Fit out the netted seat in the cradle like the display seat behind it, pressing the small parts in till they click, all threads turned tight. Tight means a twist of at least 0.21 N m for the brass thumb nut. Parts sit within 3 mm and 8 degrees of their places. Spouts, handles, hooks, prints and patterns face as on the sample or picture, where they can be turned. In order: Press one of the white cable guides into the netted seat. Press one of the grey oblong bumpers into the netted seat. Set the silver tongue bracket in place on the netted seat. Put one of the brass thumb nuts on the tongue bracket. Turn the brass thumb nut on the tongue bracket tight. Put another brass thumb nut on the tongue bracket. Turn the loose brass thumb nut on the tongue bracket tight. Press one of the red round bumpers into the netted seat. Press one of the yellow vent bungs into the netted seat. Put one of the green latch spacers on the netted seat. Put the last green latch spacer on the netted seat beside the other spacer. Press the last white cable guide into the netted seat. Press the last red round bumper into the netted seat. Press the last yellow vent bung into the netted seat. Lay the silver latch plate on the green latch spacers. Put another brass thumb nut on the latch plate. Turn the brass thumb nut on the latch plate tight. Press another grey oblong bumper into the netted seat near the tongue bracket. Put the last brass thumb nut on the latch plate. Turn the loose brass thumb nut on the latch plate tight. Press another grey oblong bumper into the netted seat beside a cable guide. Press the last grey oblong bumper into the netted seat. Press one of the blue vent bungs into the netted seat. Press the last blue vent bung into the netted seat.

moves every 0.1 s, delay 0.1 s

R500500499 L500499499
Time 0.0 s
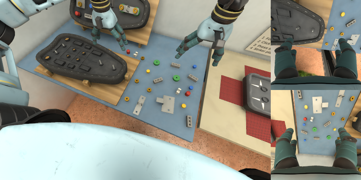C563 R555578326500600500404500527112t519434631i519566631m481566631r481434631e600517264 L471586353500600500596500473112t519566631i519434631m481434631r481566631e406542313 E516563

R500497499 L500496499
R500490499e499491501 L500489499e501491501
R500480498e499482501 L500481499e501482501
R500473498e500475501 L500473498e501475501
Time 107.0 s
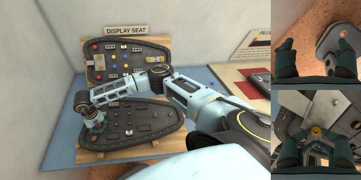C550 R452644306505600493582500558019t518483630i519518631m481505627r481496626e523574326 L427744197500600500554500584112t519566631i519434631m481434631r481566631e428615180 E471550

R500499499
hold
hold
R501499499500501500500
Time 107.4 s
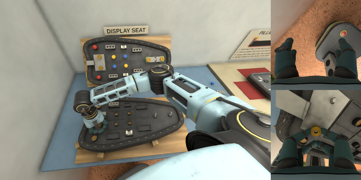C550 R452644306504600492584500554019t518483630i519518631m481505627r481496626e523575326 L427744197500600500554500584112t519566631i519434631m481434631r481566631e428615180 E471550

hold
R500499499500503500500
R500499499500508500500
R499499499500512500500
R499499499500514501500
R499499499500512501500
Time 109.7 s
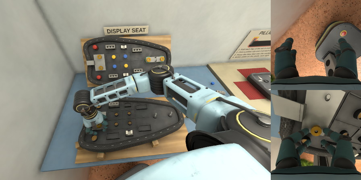C550 R452643306503600492592500538034t518475631i519525631m481523631r481477631e524575326 L427744197500600500554500584112t519566631i519434631m481434631r481566631e429615180 E471550

R512477503500498500500
R524474506500497500500r500496500
R544479512500494500500m500502500
R562486517500491500500
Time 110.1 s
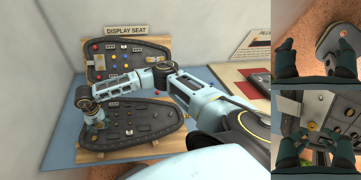C550 R458636307503600492591501541039t518472631i519527631m481527631r481472631e530571329 L427745197500600500554500584112t519566631i519434631m481434631r481566631e429615180 E471550

R575492520500489500500
R581495521500487499500
R583496522500487499500
R583496522500487499500
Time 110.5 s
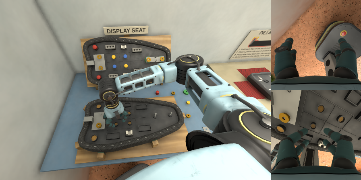C550 R479634313503600493586501551040t518472631i519528631m481528631r481472631e548569332 L427744197500600500554500584112t519566631i519434631m481434631r481566631e428615180 E471550

R584496521500487499500
R584497520500487499500
R585498518500487499500
R585498517499487498500
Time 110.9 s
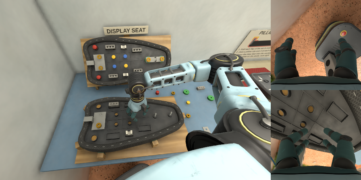C550 R509633321504600494577501564040t518472631i519528631m481528631r481472631e582563324 L427744197500600500554500584112t519566631i519434631m481434631r481566631e428615180 E471550

R585498515500487498500
R585499514500487498500
R585499513500487499500
R585500513500487499500
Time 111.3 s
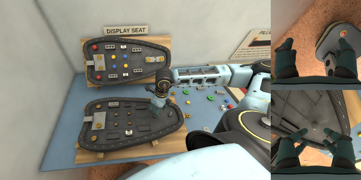C550 R536632327505600494567501575040t518472631i519528631m481528631r481472631e603558306 L427744197500600500554500584112t519566631i519434631m481434631r481566631e428615180 E471550

R586501512500487499500e538483435
R585504512500487499500e528487438
R583512510500487499500
R580522509500487499500
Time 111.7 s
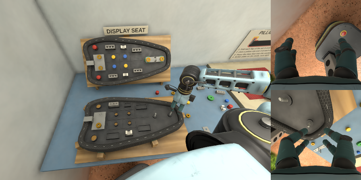C550 R559633330506600495557501582040t518472631i519528631m481528631r481472631e612553290 L427744197500600500554500584112t519566631i519434631m481434631r481566631e428615180 E471550

R574532507500487499500
R566539506500488499500
R548541504501491499500
R531540503
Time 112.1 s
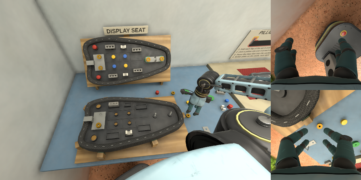C550 R584645333506600495544501590040t518472631i519528631m481528631r481472631e614550280 L427744197500600500554500584112t519566631i519434631m481434631r481566631e428615180 E471550

R515532501
R506523500
R502512499500499499500
hold
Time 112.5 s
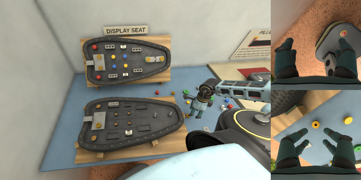C550 R588653333507600496542501591040t518472631i519528631m481528631r481472631e614551283 L427744197500600500554500584112t519566631i519434631m481434631r481566631e428615180 E471550

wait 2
R499500500
hold
R499502499
R499507499500501500500
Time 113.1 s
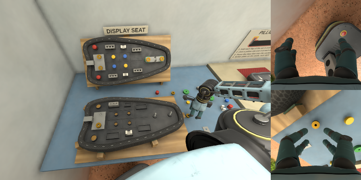C550 R588654333508600496541500591040t518472631i519528631m481528631r481472631e613551284 L427744197500600500554500584112t519566631i519434631m481434631r481566631e428615180 E471550

R500513498
R500518498500501500500
R501521498
R501522499
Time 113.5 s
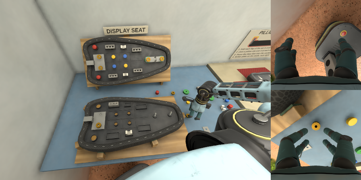C550 R588659333508600496542501591040t518472631i519528631m481528631r481472631e613553287 L427744197500600500554500584112t519566631i519434631m481434631r481566631e428615180 E471550

R501520499
R501516499
R501511499t500511500i500489500m500489500r500511500
Rt500510497i500485496m500485496r500515496
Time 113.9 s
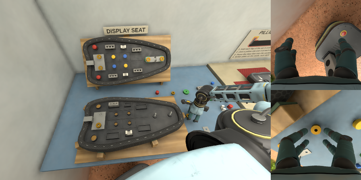C550 R589665333507600496542501591039t518472631i519527631m481528631r481472631e611554291 L427744197500600500554500584112t519566631i519434631m481434631r481566631e428615180 E471550

Rt500503500i500496500m500496500r500503500
Rt500499501m500496501r500504501
Rt500512497i500483494m500485495r500515495
Rt500528487i500461478m500463478r500537478
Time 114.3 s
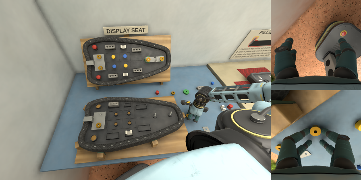C550 R589666333507600496542501591026t518478631i519521631m481518631r481481631e611554291 L427744197500600500554500584112t519566631i519434631m481434631r481566631e428615180 E471550

Rt500538475i500450457m500453458r500547458
Rt500533480i500453463m500467472r500533472
Rt501528484i500456468m500471477r500528478
Rt501526486i500457470m500473479r500527480
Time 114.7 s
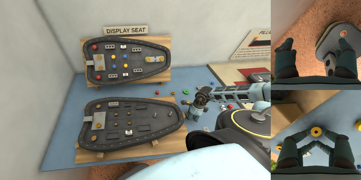C550 R589666333507600496542501591019t518483629i519518630m481505625r481495625e611554291 L427744197500600500554500584112t519566631i519434631m481434631r481566631e428615180 E471550

Rt501526487i500458472m500474481r500526482
Rt500525487i500459472r500525482
Ri500459473m500475482r500525482
Rt499525488i500460474r500525483
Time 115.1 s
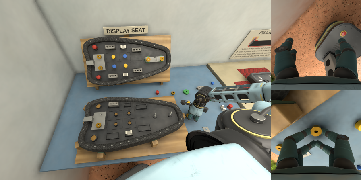C550 R589666333507600496542501591019t519483629i519518630m481505625r481495625e611554291 L427744197500600500554500584112t519566631i519434631m481434631r481566631e428615180 E471550

hold
hold
R498499499t500524488m500476483r500524483
Rt500524489i500461475m500477484r500523484
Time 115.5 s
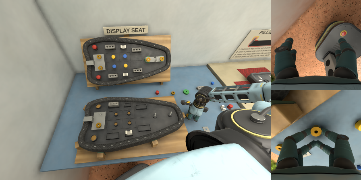C550 R589666333507600496542501591019t518483629i519518630m481505626r481495626e611554291 L427744197500600500554500584112t519566631i519434631m481434631r481566631e428615180 E471550

R498500499t500523489
hold
Ri500462476m500478485r500522485
hold
hold
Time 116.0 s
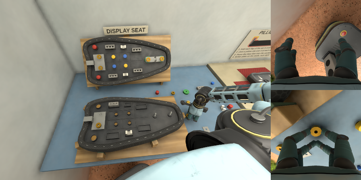C550 R589666333507600496542501591019t518483629i519518630m481505626r481495626e611555291 L427744197500600500554500584112t519566631i519434631m481434631r481566631e428615180 E471550

R500492500
R499482500e507497487
R497465500e509493475
R492449499500497500500
R480439499500490500500
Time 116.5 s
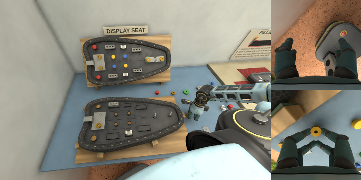C550 R588660333507600496542500591019t518483629i519518630m481505626r481495626e613553285 L427744197500600500554500584112t519566631i519434631m481434631r481566631e428615180 E471550

R465436498500482500500
R450442498500477500500
R438451498500474500500
R428465499500473500500
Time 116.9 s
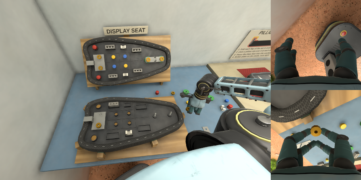C550 R577640333508600498524500597019t518483629i519518630m481505626r481495626e614550281 L427744197500600500554500584112t519566631i519434631m481434631r481566631e428615180 E471550

R421476498499473500500t500522490
R418487498499473500500
R416493498500473500500
R416497498500473500500
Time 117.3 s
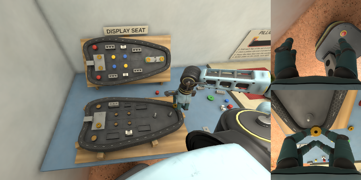C550 R555633333509600500498500600019t518483629i519518630m481505626r481495626e610553293 L427744197500600500554500584112t519566631i519434631m481434631r481566631e428615180 E471550

R416498498500474501500e450520564
R416499497500474501500e443517560
R416498497500474501500e435513555
R417498497500473501500
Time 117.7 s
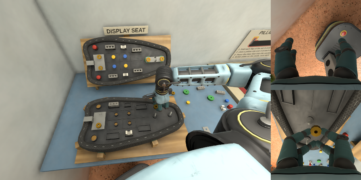C550 R528632332509600502469501595019t518483629i519518630m481505626r481495626e596560314 L427744197500600500554500584112t519566631i519434631m481434631r481566631e428615180 E471550

R416498497500473501500
R417499497501473501500
R417499497501474501500
R417499497500474501500
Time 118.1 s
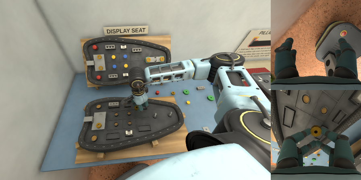C550 R498632332508600505439501579019t518483629i519518630m481505626r481495626e566565330 L427745197500600500554500584112t519566631i519434631m481434631r481566631e428615180 E471550

R417498498500473501500
R417498498500473501500
R418498498500474502500
R426499498501476502500
